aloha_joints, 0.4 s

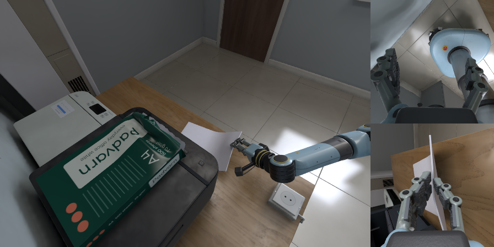R joints -15 45 109 -15 -80 163, 371 -609 835, 33 -78 -54, -45 38 -81, 3. L joints -12 0 125 0 -111 0, 283 241 759, 0 0 -100, 0 -100 0, 104. Torso joints 440. Camera 586 -201 1471, -1 -65 -76, -100 6 -4
[-0.205, 0.000, 2.187, 0.000, -1.942, 0.000, 1.00, -0.267, 0.781, 1.904, -0.269, -1.399, 2.839, 0.03, 0.440]

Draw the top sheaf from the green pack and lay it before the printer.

[-0.205, 0.001, 2.186, 0.001, -1.942, 0.001, 1.00, -0.199, 0.517, 1.793, -0.513, -1.359, 2.800, 0.00, 0.440]
